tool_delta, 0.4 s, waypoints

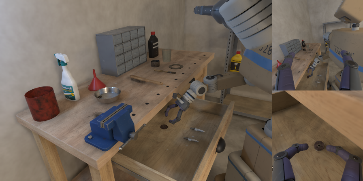R 121 602 860, -73 67 -17, -21 2 98, 44, tips 0 -32 131, 0 29 130. L 214 41 466, 30 7 95, 95 9 -30, 126, tips 0 75 146, 0 -74 147. Camera 656, -4 43 90, 100 8 0

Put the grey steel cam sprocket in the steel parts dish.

R502508501499496501501t500500499i500501501 L500500500500500500500
